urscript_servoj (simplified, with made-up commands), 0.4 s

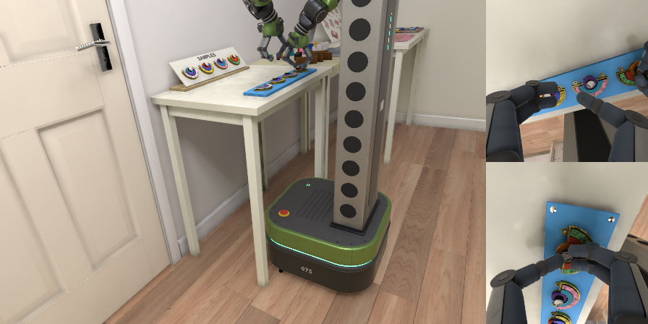R joints -46 -39 100 -41 -32 -118, 204 -149 823, 1 0 -100, -97 -23 -1, 7, tips 0 -13 126, 12 10 129, -12 12 130. L joints -40 -20 102 40 -74 97, 237 0 887, 0 0 -100, -41 -91 0, 25, tips 0 22 129, 12 -21 131, -12 -20 131. Torso joints 817. Base. Camera -400 1168 1087, 53 -73 -44, -83 -55 -9
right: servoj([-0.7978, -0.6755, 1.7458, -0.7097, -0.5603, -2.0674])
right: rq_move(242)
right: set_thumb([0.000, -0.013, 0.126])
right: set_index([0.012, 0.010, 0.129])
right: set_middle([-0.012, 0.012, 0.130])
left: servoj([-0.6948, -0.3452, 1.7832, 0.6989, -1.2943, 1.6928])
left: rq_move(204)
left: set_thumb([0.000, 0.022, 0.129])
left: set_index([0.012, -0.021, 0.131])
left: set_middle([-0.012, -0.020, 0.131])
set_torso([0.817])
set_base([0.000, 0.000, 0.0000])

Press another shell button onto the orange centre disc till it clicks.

right: servoj([-0.8003, -0.6815, 1.7659, -0.6861, -0.5782, -2.0896])
right: rq_move(255)
right: set_thumb([0.000, -0.004, 0.124])
right: set_index([0.012, 0.002, 0.127])
right: set_middle([-0.012, 0.003, 0.127])
left: servoj([-0.6953, -0.3460, 1.7871, 0.6980, -1.2967, 1.6956])
left: set_thumb([0.000, 0.022, 0.130])
set_base([0.000, 0.000, 0.0001])
